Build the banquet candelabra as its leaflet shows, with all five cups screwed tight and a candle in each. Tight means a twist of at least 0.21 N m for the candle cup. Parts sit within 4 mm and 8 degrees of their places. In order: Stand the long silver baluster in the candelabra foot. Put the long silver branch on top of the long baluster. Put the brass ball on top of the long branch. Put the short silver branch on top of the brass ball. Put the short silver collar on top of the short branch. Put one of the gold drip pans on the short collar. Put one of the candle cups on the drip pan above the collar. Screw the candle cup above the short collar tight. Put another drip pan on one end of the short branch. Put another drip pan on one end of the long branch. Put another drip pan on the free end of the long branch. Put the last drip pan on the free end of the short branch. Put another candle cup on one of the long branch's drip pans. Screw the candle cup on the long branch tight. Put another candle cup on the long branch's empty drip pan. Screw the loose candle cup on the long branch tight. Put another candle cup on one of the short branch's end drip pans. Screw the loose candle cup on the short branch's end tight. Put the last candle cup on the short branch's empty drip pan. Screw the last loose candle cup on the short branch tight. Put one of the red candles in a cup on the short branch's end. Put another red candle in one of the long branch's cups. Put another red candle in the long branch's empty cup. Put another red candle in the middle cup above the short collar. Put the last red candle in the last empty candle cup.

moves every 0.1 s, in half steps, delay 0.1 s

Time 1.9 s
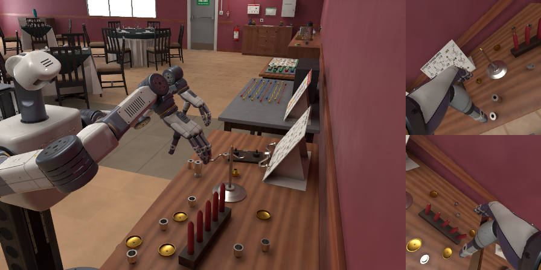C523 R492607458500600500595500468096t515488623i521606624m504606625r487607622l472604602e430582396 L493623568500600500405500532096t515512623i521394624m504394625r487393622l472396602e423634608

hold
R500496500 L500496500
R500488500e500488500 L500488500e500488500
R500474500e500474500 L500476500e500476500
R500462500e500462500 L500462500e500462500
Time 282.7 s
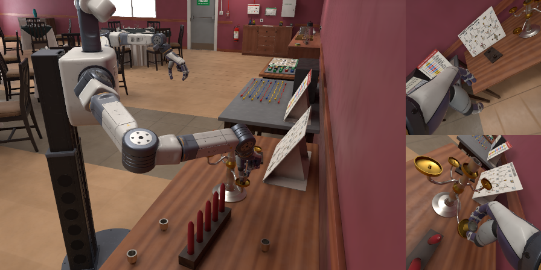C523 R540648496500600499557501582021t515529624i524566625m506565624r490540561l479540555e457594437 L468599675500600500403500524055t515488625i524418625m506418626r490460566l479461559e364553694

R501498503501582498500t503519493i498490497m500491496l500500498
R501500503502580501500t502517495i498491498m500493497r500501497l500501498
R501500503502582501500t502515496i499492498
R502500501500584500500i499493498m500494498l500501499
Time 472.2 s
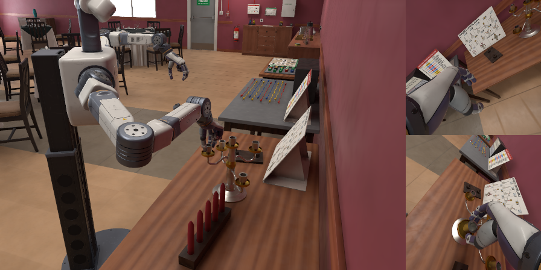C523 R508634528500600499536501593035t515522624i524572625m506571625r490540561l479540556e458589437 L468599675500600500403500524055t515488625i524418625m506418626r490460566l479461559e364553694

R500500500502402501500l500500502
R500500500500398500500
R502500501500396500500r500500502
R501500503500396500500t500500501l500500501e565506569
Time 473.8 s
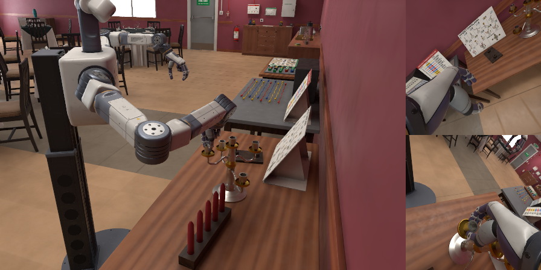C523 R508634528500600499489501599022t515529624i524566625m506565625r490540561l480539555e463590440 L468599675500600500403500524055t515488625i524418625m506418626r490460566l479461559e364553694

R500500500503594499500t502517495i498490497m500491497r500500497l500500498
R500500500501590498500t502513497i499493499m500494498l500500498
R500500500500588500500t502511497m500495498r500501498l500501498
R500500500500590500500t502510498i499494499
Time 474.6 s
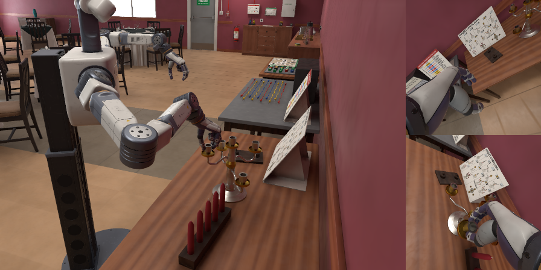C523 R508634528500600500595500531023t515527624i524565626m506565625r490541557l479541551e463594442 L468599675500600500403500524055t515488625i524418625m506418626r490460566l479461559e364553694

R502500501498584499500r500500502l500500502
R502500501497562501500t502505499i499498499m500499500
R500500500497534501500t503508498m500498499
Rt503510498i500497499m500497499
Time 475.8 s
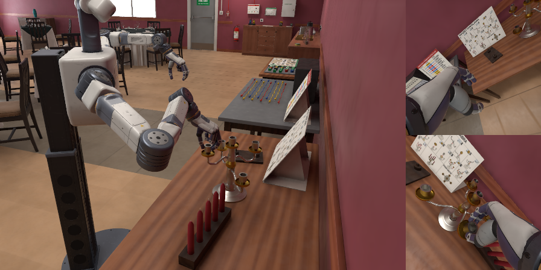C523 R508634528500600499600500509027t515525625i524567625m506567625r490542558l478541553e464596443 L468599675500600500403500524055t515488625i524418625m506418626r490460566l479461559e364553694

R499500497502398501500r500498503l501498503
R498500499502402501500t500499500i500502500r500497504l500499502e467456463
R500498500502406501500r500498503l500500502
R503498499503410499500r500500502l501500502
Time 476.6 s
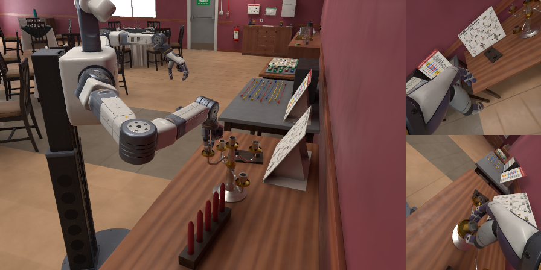C523 R508634528500600500510500599036t515521625i524572625m506572625r490539564l479540557e462588439 L468599675500600500403500524055t515488625i524418625m506418626r490460566l479461559e364552694

R502500501500386500500r500501501
R501500503499384502500r500501501e572512576
R499500502499388502500t500506500i500495500m500495500e569496577
R500500500497408501500l500499501
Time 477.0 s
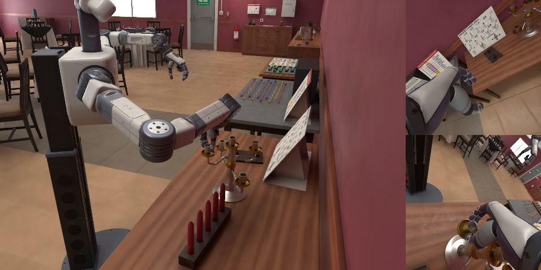C523 R508634528500600501435500576035t515522625i524572625m506572625r490540566l479540559e475591453 L468599675500600500403500524055t515488625i524418625m506418626r490460566l479461559e364553694

R500500500497440501500i500495500m500495500
R498502499497488501500t500504499
R498502499498534499500t501514496i499493498m500494498r500500498l501501498
R499500497498572499500t502525492i498489497m500490496r500500497
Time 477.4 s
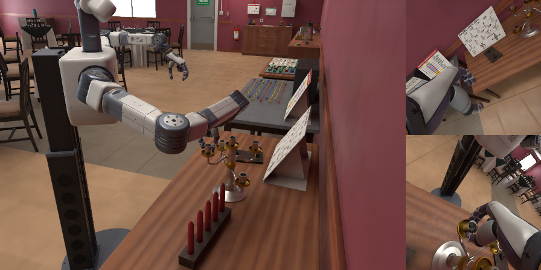C523 R508634528500600500416500555025t515527624i524567626m506567625r490540566l478539560e478591457 L468599675500600500403500524055t515488625i524418625m506418626r490460566l479461559e364553694

R498500499500594500500t503526491i498488496m499489495l501501497e447490431
R498500499500602500500t504524492i498487496m499489496r500500497l501500497
R498500499501604498500t504522493i498488496r500500497
R500500500501606498500t504520494i498489497m500491497r500500497l500500498
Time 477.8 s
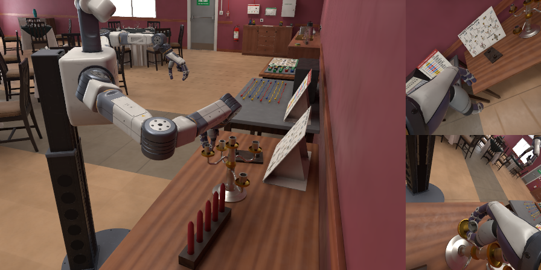C523 R508634528500600499467501595021t514529624i524565625m505565625r490540562l479540556e466589443 L468599675500600500403500524055t515488625i524418625m506418626r490460566l479461559e364553694

R500500500501602498500t504518494i498490497m500492497r500500497l500500498
R500500500503596499500t503516496i499492498m500493498l500500498
R500500500503590499500t503512497i499494498m501495498r500501497l500501498
R499500502500588500500l500501498
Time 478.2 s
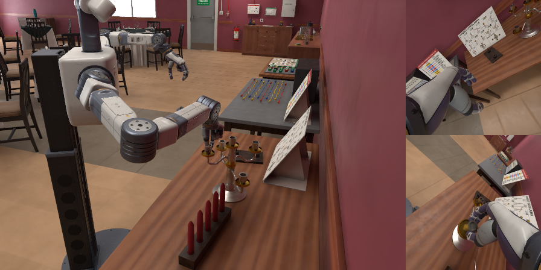C523 R508634528500600500537500593022t515529624i524566625m505565625r490540559l479540554e457585435 L468599675500600500403500524055t515488625i524418625m506418626r490460566l479461559e364553694

R499500502500590500500t502511497m500496498
R499500502500594500500r499501499l500501499
R501500503500598500500t503512497i499493499m500495498l500501499
R502500501500604500500t503514496i498491498m500493498r500501499
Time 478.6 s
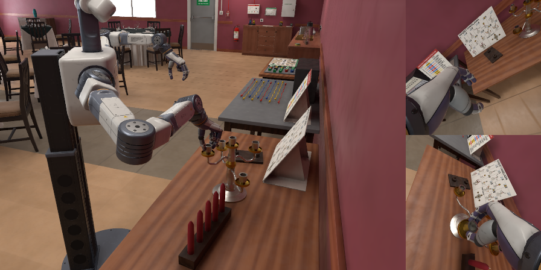C523 R508634528500600500586500551022t515529624i524566625m506566625r490541557l478541552e460589438 L468599675500600500403500524055t515488625i524418625m506418626r490460566l479461559e364553694

R502500501500604500500t503516496r500501499
R502500501498596499500t503515496
R502500501498576499500t503514496i499492498m500495498r500501499
R502500501497542501500t502508498i499496499m500497499
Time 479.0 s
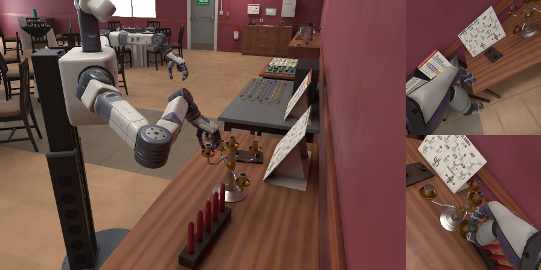C523 R508634528500600501599500484022t515528624i524565625m506565625r490542556l478542551e471598451 L468599675500600500403500524055t515488625i524418625m506418626r490460566l479461559e364553694

R502500501497496501500t500501500i500501500m500499500r500499500
R500500500497454501500t501499500i500503500m500502500e478472461
R500502500499420502500t501497500i500505500m500505500
R500502500499402502500t500495500i500506500m500507500r500500502l500499501
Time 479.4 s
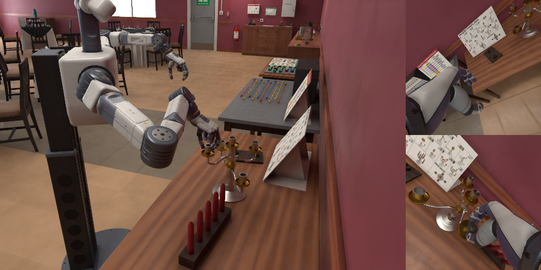C523 R508634528501600500600499495026t515526625i524567625m506566625r490541556l478542551e467594446 L468599675500600500403500524055t515488625i524418625m506418626r490460566l479461559e364553694

R499502497499396502500i500504500r500501504l500498504
R501500498500398500500r500499504l500499503
R501498498503406499500t500499500r500499503l501499505e469458467
R501498498502412501500r500498504l501499504
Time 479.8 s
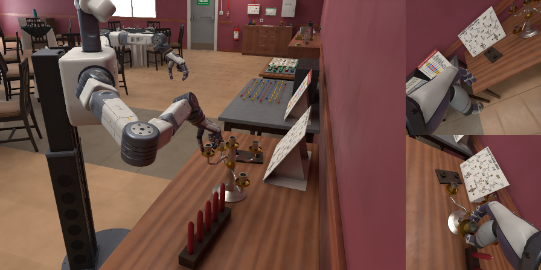C523 R508634528500600499578501562036t515521625i524572625m506572625r490541560l478540554e458586435 L468599675500600500403500524055t515488625i524418625m506418626r490460566l479461559e364553694

R503498499502412501500r500498503l501499504
R502500501502412501500r500499503l500500502
R502500501502410501500r500500502l500500502
R502500501502406501500l500500501
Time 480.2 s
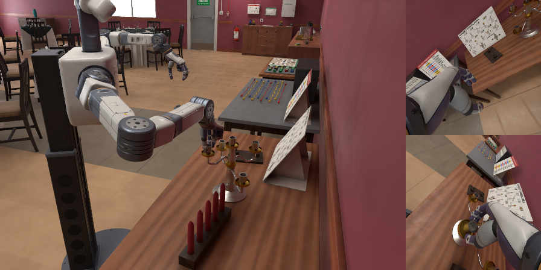C523 R508634528500600499526501596036t515521625i524572625m506572625r490539564l479539559e460585437 L468599675500600500403500524055t515488625i524418625m506418626r490460566l479461559e364553694

R502500501502400501500r500501501
R500498500500396500500r500501501
R500500500500396500500
R499500502499396502500e563502571
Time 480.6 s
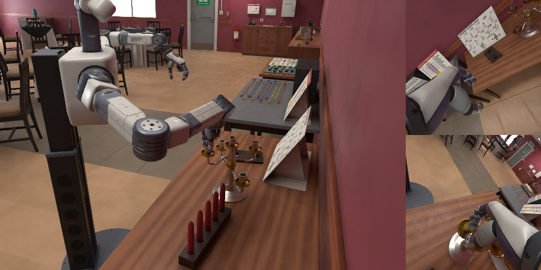C523 R508634528501600500457500590036t515521625i524572625m506572625r490540566l479539559e471589448 L468599675500600500403500524055t515488625i524418625m506418626r490460566l479461559e364553694

R499500502499406502500t500506500i500495500m500495500
R500500500497426501500e543492555
R501500498497464501500i500495500
R501500498498510499500t500501500i499500500m501500500
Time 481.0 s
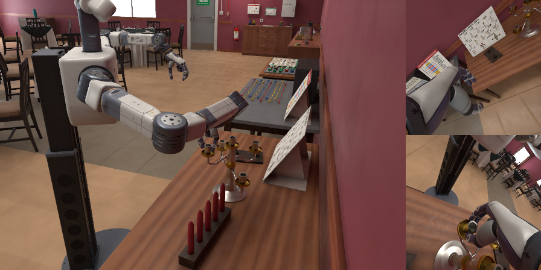C523 R508634528500600501413500550028t515525625i524567625m506568625r490540566l479539559e480588458 L468599675500600500403500524055t515488625i524418625m506418626r490460566l479461559e364553694

R498500499498552499500t501510497i499496499m500497499r500500499l500500499
R498500499500582500500t502523493i499490497m500491497r500500497l500500497
R498500499500598500500t503529489i499486496m499487495l501500497e442488428
R498500499500604500500t504530488i498485495m499487495r500500497
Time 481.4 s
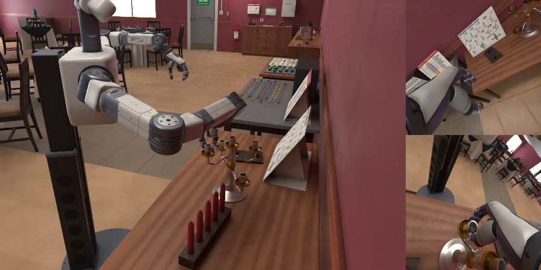C523 R508634528500600500441500581022t514529624i524566625m506566624r490540564l479539558e472588448 L468599675500600500403500524055t515488625i524418625m506418626r490460566l479461559e364553694

R499498502500604500500t504527489i498486495m500488495r500500497l501501498
R499498502501600498500t505526490i498485495m500487495l501500498
R499498502501598498500t504523492i498487496m500489496r500500497l500500498
R499498502501592498500t504521493i498489497m500491497r500500497l500500498
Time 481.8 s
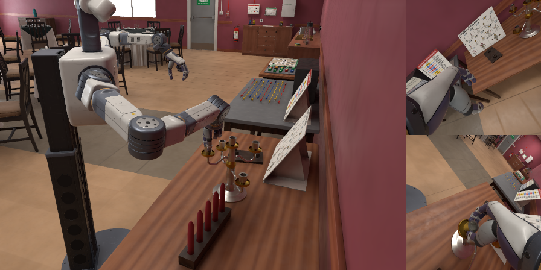C523 R508634528500600499511501599021t514529624i524565625m506565624r491540561l479540555e460584437 L468599675500600500403500524055t515488625i524418625m506418626r490460566l479461559e364553694

R499500502503588499500t503518495i498491498m500493498l500500498
R500500500503586499500t503516496i498492498m500494498r499501498l500501498
R502500501500586500500t503514496
R502500501500592500500t503512496i499494498m500495498r500501498l500501499
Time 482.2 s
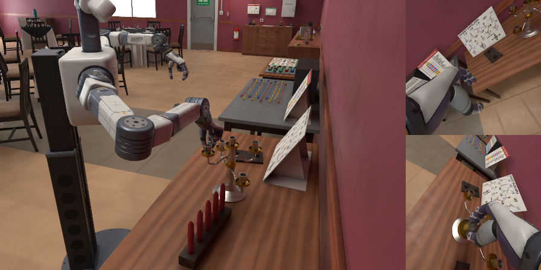C523 R508634528500600500567500574022t514529624i524566625m506566625r490541558l479540552e458584435 L468599675500600500403500524055t515488625i524418625m506418626r490460566l479461559e364553694

R502500501500600500500t503511497r500501499l500501499
R502500501500604500500m500496499
R502500501498604499500t503516496i499491498m500494498r500502499l500501499
R502500501498594499500t503520494i498490497m499493497
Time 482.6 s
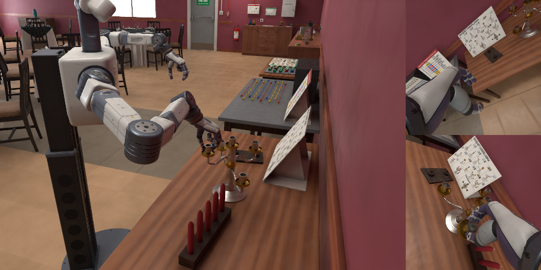C523 R508634528500600501599500513023t515528624i524566625m506565625r490542557l478541551e467592445 L468599675500600500403500524055t515488625i524418625m506418626r490460566l479461559e364553694

R502500501497572501500e551526565
R502500501497546501500m500493497
Rt504519495i499491498m500493498
R501500498499506502500
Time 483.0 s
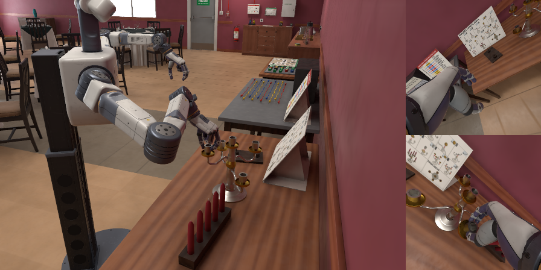C523 R508634528501600501595499468022t514528624i523565625m506565624r490543556l478542551e474596454 L468599675500600500403500524055t515488625i524418625m506418626r490460566l479461559e364553694

hold
R503500499t504517495m500494498
R503500499499494502500t502511497i499494498m500496498
R503500499500476500500t501503500i500499500m500499500
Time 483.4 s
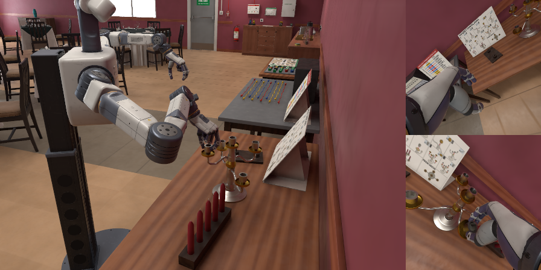C523 R508634528500600500595500468022t515528624i524565625m506565625r490543556l478542551e474596453 L468599675500600500403500524055t515488625i524418625m506418626r490460566l479461559e364553694

R503500499500454500500t500499500i500502500m500501500
R500502500499428502500t500498500i500504500m500504500
R500502500499406502500t499496499i500506500m500506500
R498502499500396500500t499495499m500507500r500499502l500499501
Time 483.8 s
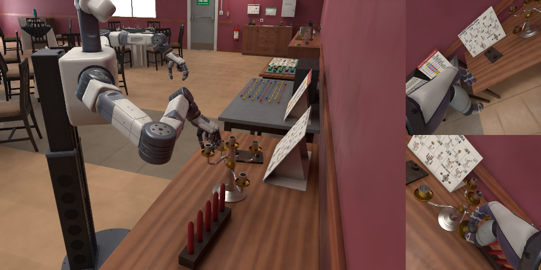C523 R508634528499600500600501507028t516525625i524568625m506567625r490543556l478542551e465591443 L468599675500600500403500524055t515488625i524418625m506418626r490460566l479461559e364553694

R499500497501398498500m500504500r500498506l501498505e445456445
R499500497503402499500t500499500r500498505l500498504
R501498498503410499500r500497504l501499506
R502500501502412501500m501500501r500498503e497482493
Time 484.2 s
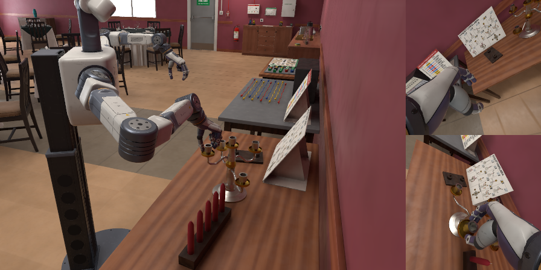C523 R508634528500600499571501570036t515521624i524572625m506572625r490541561l478540555e457584435 L468599675500600500403500524055t515488625i524418625m506418626r490460566l479461559e364552694

R502500501502412501500r500499503l501500504
R502500501502412501500l500500502
R500500500502406501500
R500500500500402500500r500501501
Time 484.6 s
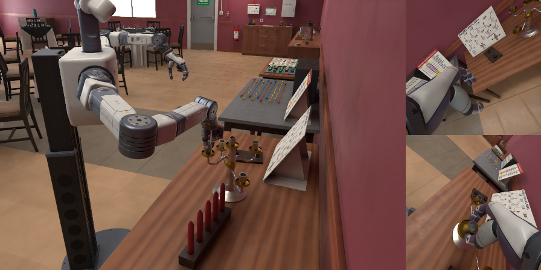C523 R508634528500600499515501599036t515522624i524572625m507572626r490539564l479539559e462584438 L468599675500600500403500524055t515488625i524418625m506418626r490460566l479461559e364553694

R500500500500398500500
R502500501500396500500r500501501
R500500500500396500500e563508571
R500500500499400502500t500504500i500495500m500494500
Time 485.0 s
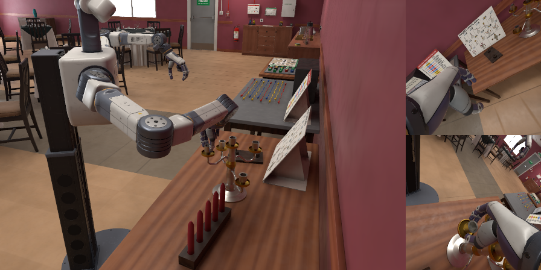C523 R508634528500600501445500584036t515522624i524572625m507572626r491540565l479539559e474587450 L468599675500600500403500524055t515488625i524418625m506418626r490460566l479461559e364553694

R500500500497420501500
R500502500497452501500t500504500i500495500m500494499
R500500500498496499500t500504500i500497500
R499500497498538499500m500498500
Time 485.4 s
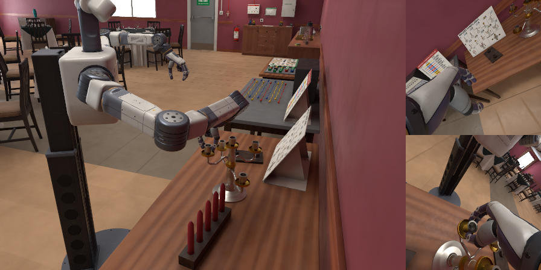C523 R508634529500600501413500550027t515525624i524567625m507567625r491540566l479539559e479588458 L468599675500600500403500524055t515488625i524418625m506418626r490460566l479461559e364552694

R499500497498574499500t500507499i499496499m499496499e462492446
R499502497500596500500t502520494i498490497m499490496r500500498l500500498
R500500500500604500500t503527490i498486495m499486494r500500497
R500500500500604500500t503523492i498488496m500488495l501500497
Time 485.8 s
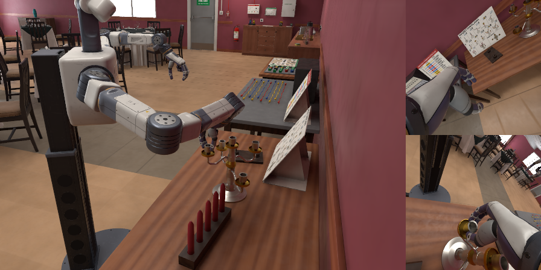C523 R508634528500600499452501588022t514528624i524565625m506565625r491540564l479540558e470586445 L468599675500600500403500524055t515488625i524418625m506418626r490460566l479461559e364553694

R500500500501602498500t503521493i498488496r500500497
R500500500501598498500t503519494i498489497m500489496r499500497l501501498e448474451
R500500500503592499500t503517495i498490498m499490497l500500498
R500500500503586499500t503515496i499491498m499492497r500500497l500500498
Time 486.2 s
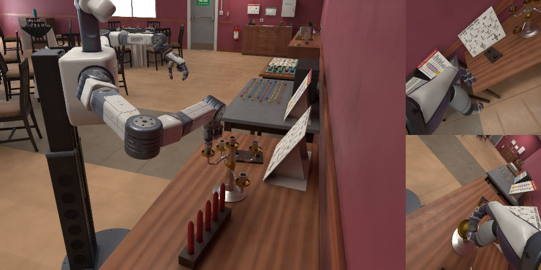C523 R508634528500600499522501598022t514528624i524565625m506565625r490540561l479540556e460582436 L468599675500600500403500524055t515488625i524418625m506418626r490460566l479461559e364552694

R500500500500586500500t502513497i499492498m500493498l500500498
R500500500500586500500t502510497i499494498m500494498r500501497l500501498
R500500500500588500500t502507499i499496499m500496499l500501498
R500500500500596500500t502505499m500497499l500501498
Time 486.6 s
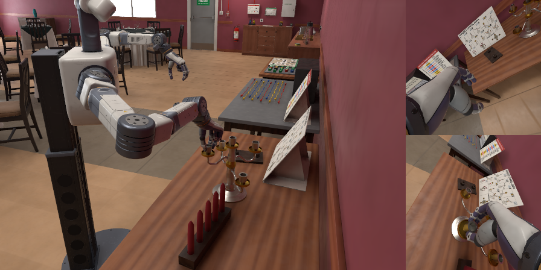C523 R508634528500600500574500567022t515528624i524565625m506565625r490541558l478541553e459583435 L468599675500600500403500524055t515488625i524418625m506418626r490460566l479461559e364552694

R500500500500604500500m500496499r500502499
R500500500500606500500
R500500500498598499500r500501500
R500500500497580501500t501506499i499496499m500497499l500500501
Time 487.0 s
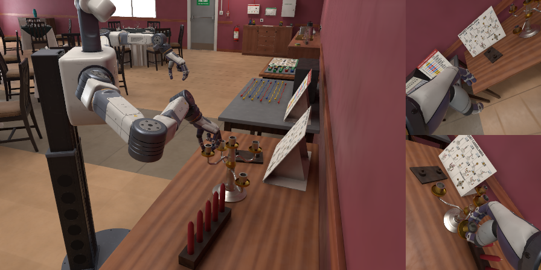C523 R508634528500600501600500502023t515527624i524565625m506565626r490542557l478541551e469591447 L468599675500600500403500524055t515488625i524418625m506418626r490460566l479461559e364552694

R500500500497552501500t501504499i499498499m500498499
R500502500497506501500t500501500i500499500m500499500l501500500
R500502500497462501500t500499500i500502500m500502500l500500499
R500502500499424502500t501497500i500504500m500504500
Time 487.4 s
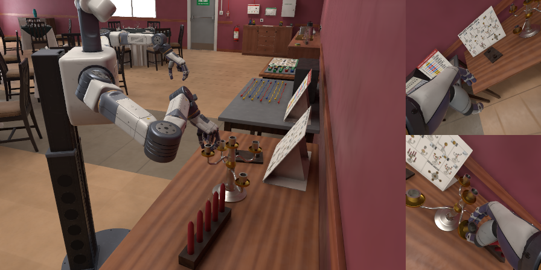C523 R508634528501600500598499479025t515525625i524565625m506565626r490542557l478541552e471593449 L468599675500600500403500524055t515488625i524418625m506418626r490460566l479461559e364552694

R498502499499404502500t500495500i500507500m500508500r500500501l500500501
R498500499500396500500t500495500r500499504
R500500500502396501500t500498500m500504500l501498505e449456447
R501498498502404501500m500501500l500499503
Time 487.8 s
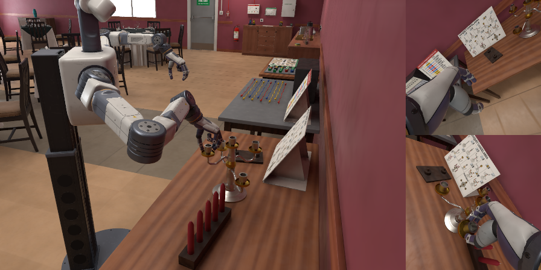C523 R508635528500600499589501545037t515521625i524572625m506572626r490542559l478541553e460585437 L468599675500600500403500524055t515488625i524418625m506418626r490460566l479461559e364553694

R503498499503412499500t500501500r500500502
R502498501503414499500r500500502l500500502
R500500500502414501500e512492508
R501500498502414501500r500500502
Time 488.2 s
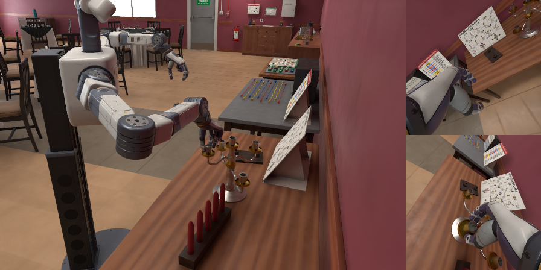C523 R508634528500600499545501589036t515521625i524572625m506573626r490541562l478540556e459582435 L468599675500600500403500524055t515488625i524418625m506418626r490460566l479461559e364553694

R502500501502408501500r500500502l500500502
R502500501502404501500
R502500501500400500500r500500502
R500500500500396500500r500499501l501500501e562512563
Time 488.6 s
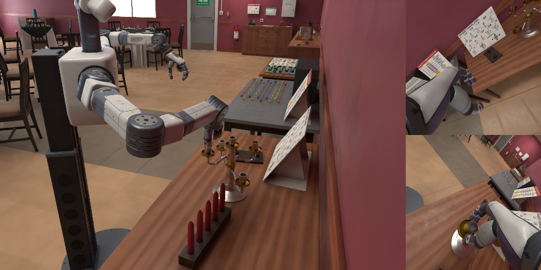C523 R508634528500600500480500598036t515521625i524572625m506573626r490541564l478540558e467585443 L468599675500600500403500524055t515488625i524418625m506418626r490460566l479461559e364553694

R499500502500394500500r500499501
R499500502499402502500t500506500i500494500m500494500l501499501
R500500500497420501500
R501498498497450501500i500494500m500494500
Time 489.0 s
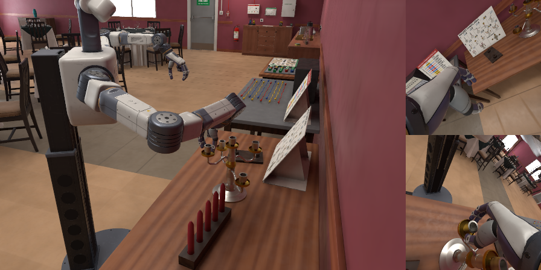C523 R508634528500600501420499561031t515524625i524569626m506570626r490540566l479539560e479587456 L468599675500600500403500524055t515488625i524418625m506418626r490460566l479461559e364553694

R501500498498496499500t500502499i499499499m500499499
R500500500498540499500t500511497i499496499m500496498r500500499l500501498e481494471
R498500499498576499500t501520494i498491497m500492496r500500497l500500497
R498500499500596500500t503528490i498486496m500487495
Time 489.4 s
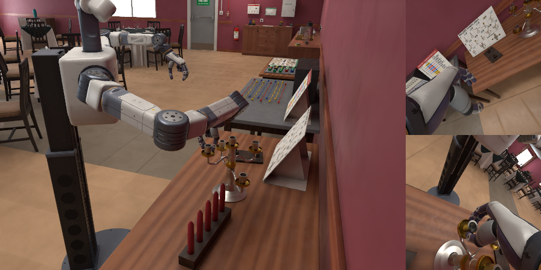C523 R508634528500600500424500565024t515527624i524566625m506566625r490540565l479539559e476586452 L468599675500600500403500524055t515488625i524418625m506418626r490460566l479461559e364553694

R498500499500604500500t504528489i498486495r500500497l501500497e440486431
R500498500500604500500i498485495m500487495r500500497
R500498500501602498500t505526491i498486496l501501498
R500500500501600498500t505524492i498487496m499488496r500500497l500500498
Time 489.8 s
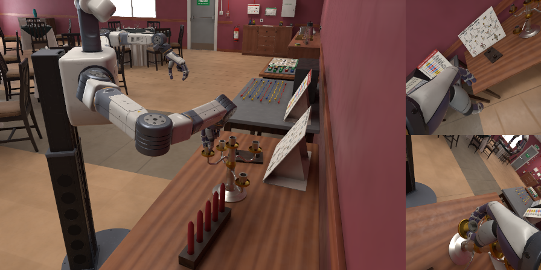C523 R508634528500600499487501599021t514529624i524565625m506565624r491540561l479539555e464583439 L468599675500600500403500524055t515488625i524418625m506418626r490460566l479461559e364553694

R500500500501592498500t505521493i498489497m499490497l500500498
R500500500503586499500t504517495i498491498m499493498r499500497l500500498
R499500502503584499500t503514496i499493498m500495498r499501498l500501498
R499500502500586500500t502511497i499494498m500496498
